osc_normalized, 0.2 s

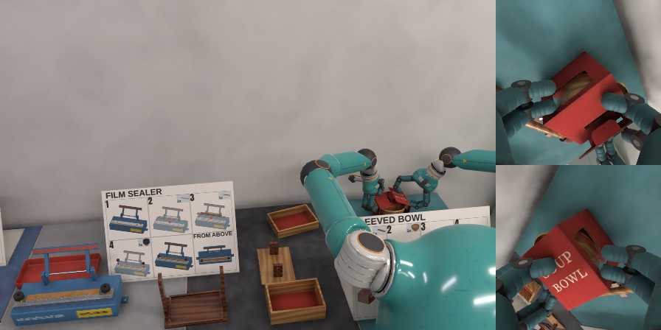R 617 -110 74, 20 47 -86, -57 -66 -49, 46, tips 0 -32 129, 12 31 131, -12 31 130. L 618 -9 66, 16 -33 -93, 75 -57 34, 46, tips 0 32 129, 12 -31 131, -12 -31 131. Base. Camera -650 520 1094, 84 -4 -55, -6 -100 -3

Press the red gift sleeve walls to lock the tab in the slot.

[0.001, 0.002, -0.007, -0.057, 0.040, -0.005, 0.28, 0.000, 0.000, 0.000, 0.000, 0.000, 0.000, 0.000, 0.000, 0.000, 0.000, 0.000, 0.000, -0.006, -0.005, 0.000, 0.27, 0.000, 0.000, 0.006, 0.000, 0.000, 0.000, 0.000, 0.007, -0.001, 0.000, 0.000, 0.000]
